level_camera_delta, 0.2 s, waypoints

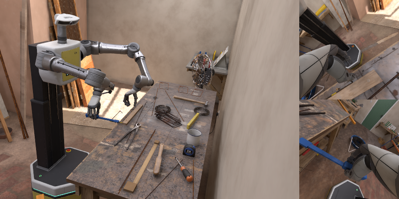R -304 853 1547, 8 100 3, -34 5 -94, 18, tips 16 36 132, 25 69 137, 7 70 138, -11 73 131. L -64 837 1763, 16 98 -6, 93 -18 -33, 32, tips 15 -26 134, 25 -74 136, 7 -75 135, -11 -75 131. Base. Camera 865, 4 41 91, 100 -9 0

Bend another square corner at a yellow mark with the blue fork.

R500499500500500500485t504532485i498475490m499483493r500496499 L500500500500501500501t500500500i500501500m500501500r500501500 B500500501
